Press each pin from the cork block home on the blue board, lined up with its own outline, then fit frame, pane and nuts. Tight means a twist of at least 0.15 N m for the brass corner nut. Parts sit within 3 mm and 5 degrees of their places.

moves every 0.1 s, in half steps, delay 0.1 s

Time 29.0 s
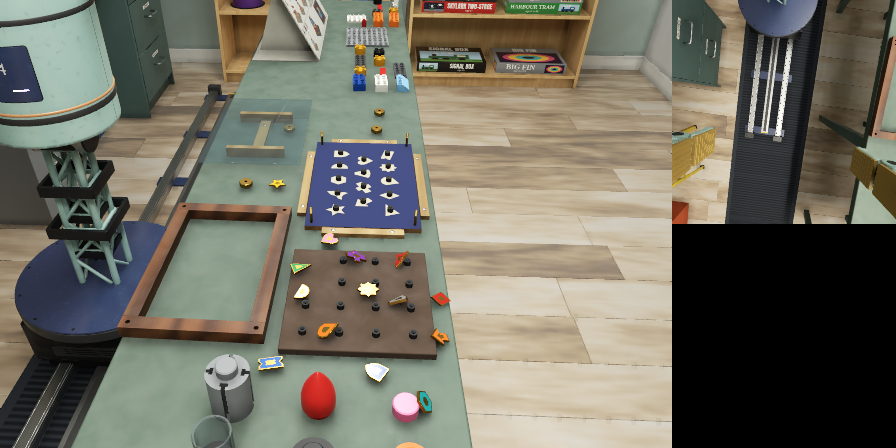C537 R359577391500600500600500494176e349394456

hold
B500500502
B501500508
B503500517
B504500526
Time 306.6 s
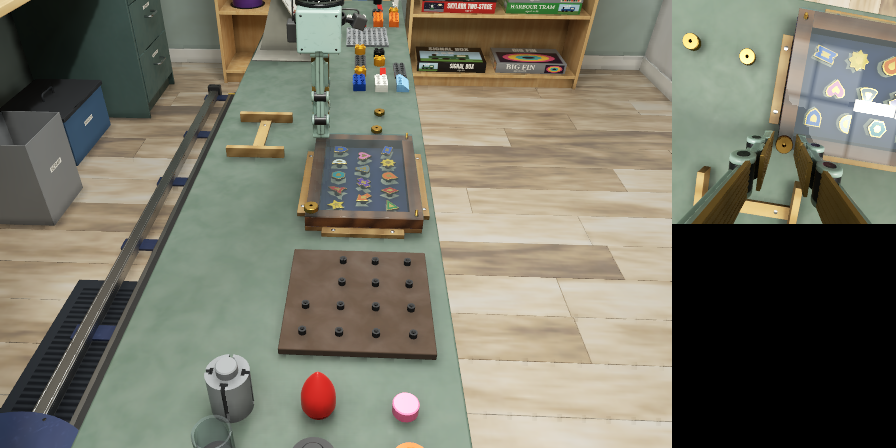C537 R495632515500600500513500401031e426468461

R500500500500434500500
R500500500500464500500
hold
hold
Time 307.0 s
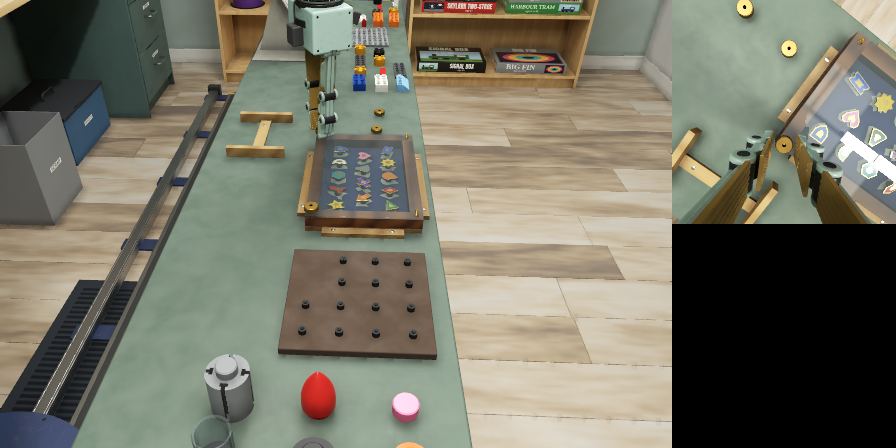C537 R495632515500600500544500410031e426468461

R500500500500502500486
hold
hold
hold
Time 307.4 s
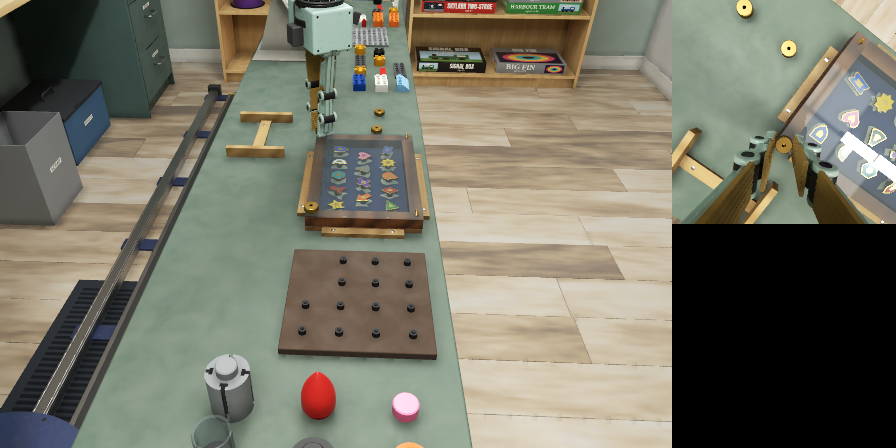C537 R495632515500600500543500410024e426468461

R500500500500502500500
R500500500500528500500
R500500500500560500490
R500500500500578500500
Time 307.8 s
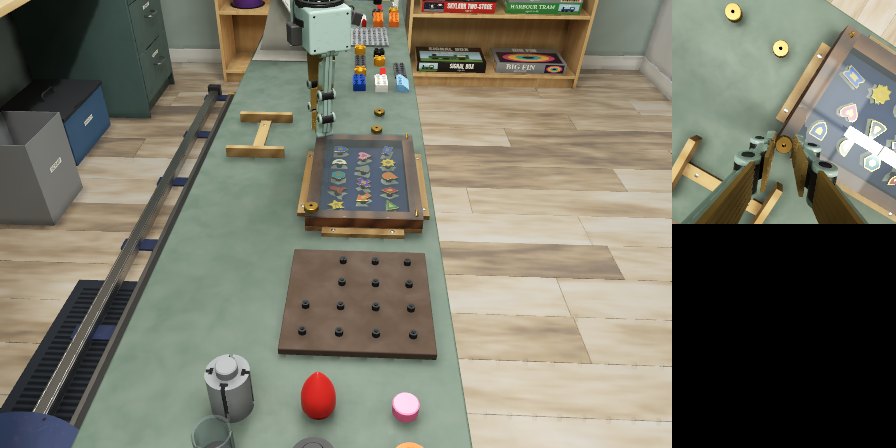C537 R495632515500600500522500402023e426468461

R500500500500580500500
R500500500500580500500
R500500500500580500500
R500500500500580500500
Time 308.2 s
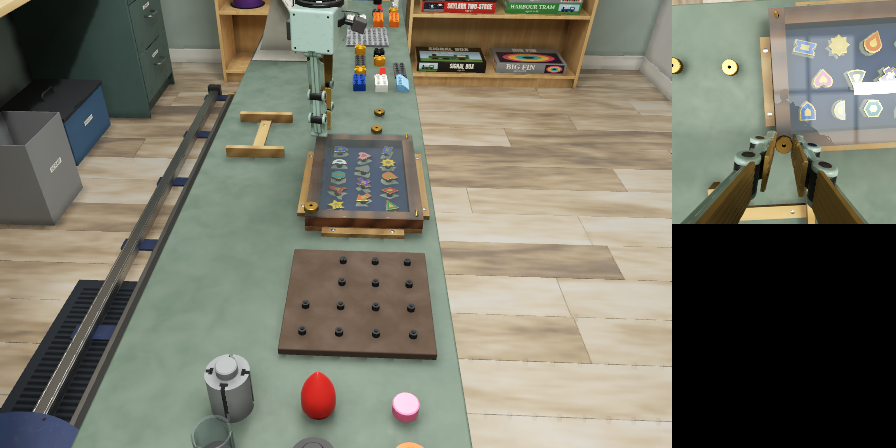C537 R495632515500600500461500408023e426468461

R500500500500580500500
R500500500500580500500
R500500500500580500500
R499500502500580500500
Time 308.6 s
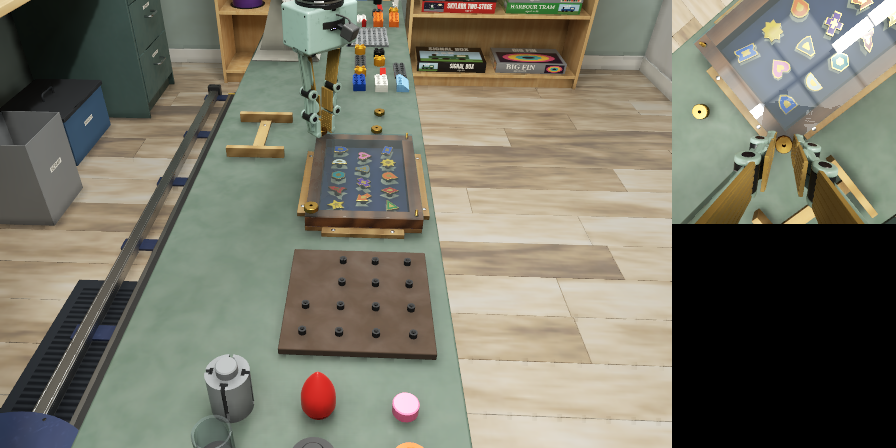C537 R495632514500600500415500447023e426468461

R499500502500580500500
R500500500500580500500
R500500500500582500500
R500500500500582500500
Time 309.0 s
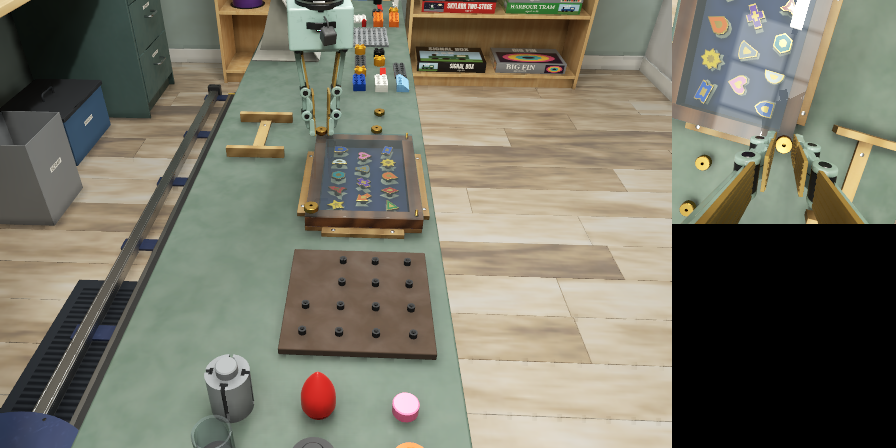C537 R495632514500600500400500507023e426468461

R499500502500580500500
R500500500500580500500
R500500500500580500500
R502500501500580500500
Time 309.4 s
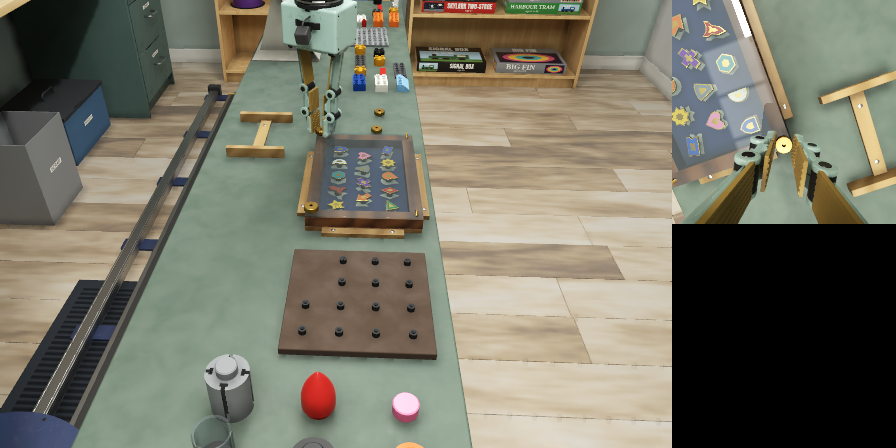C537 R495633514500600500423500564023e426468461

R502500501500580500500
R502500501500580500500
R500500500500580500500
R500500500500580500500
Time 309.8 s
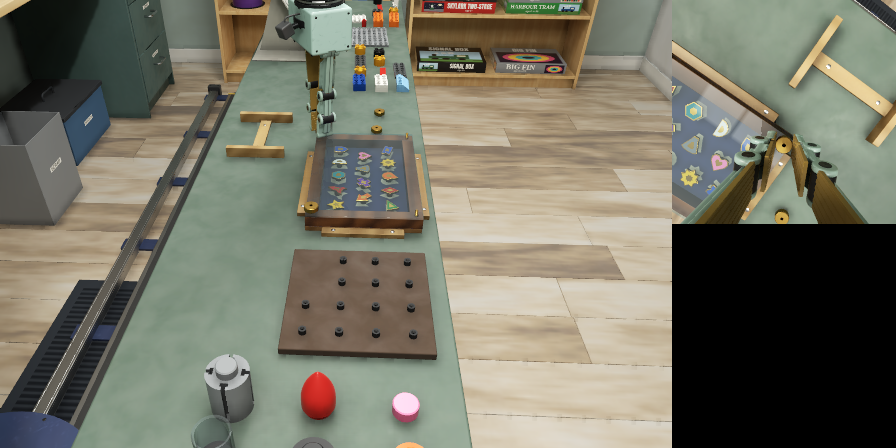C537 R495633515500600500474500597023e426468461

R500500500500580500500
R500500500500580500500
R500500500500580500500
R500500500500580500500
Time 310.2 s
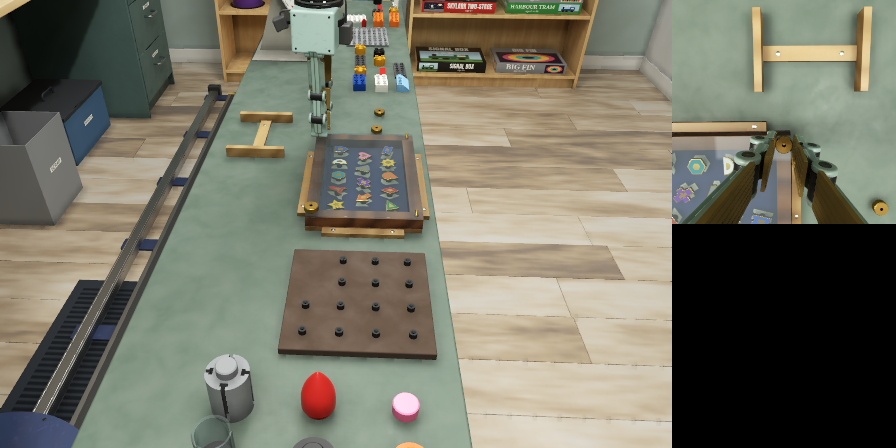C537 R495633515500600500535500594023e426468461

R500500500500580500500
R500500500500580500500
R500500500500580500500
R500500500500582500500
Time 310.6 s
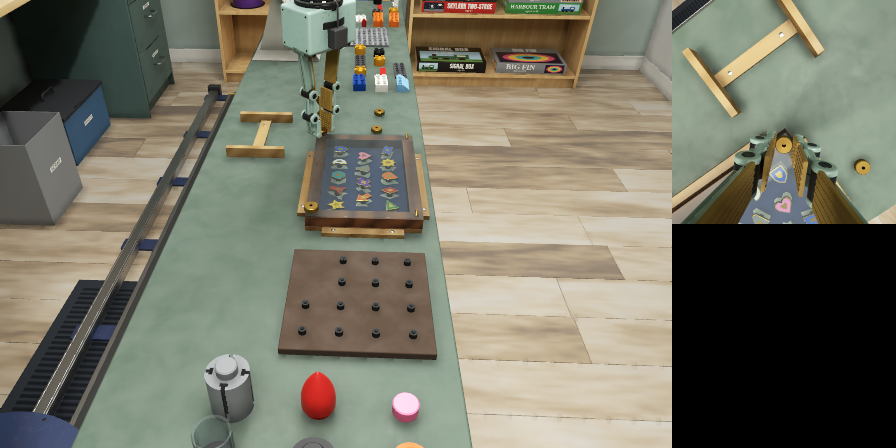C537 R495633515500600500582500557023e426468461

R500500500500582500500
R500500500499580502500
R500498500499580502500
R501498498500580500500
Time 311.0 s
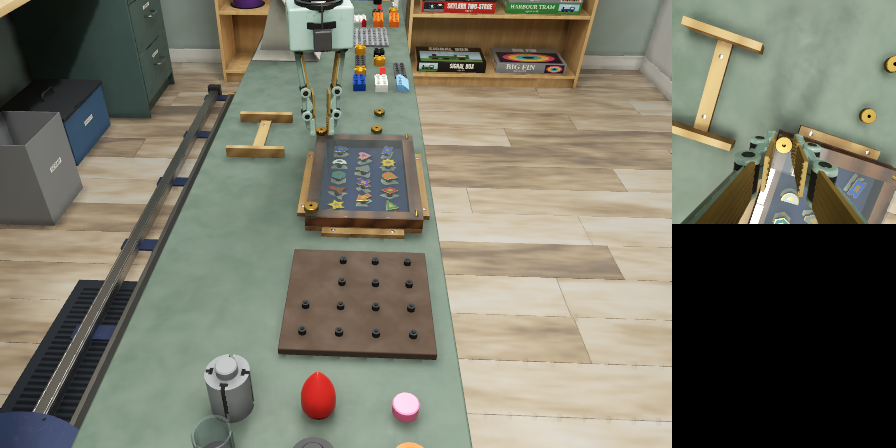C537 R495633515500600500600500498023e426468461

R500498500500580500500
R500498500500580500500
R500498500500574500510
R500498500500546500508
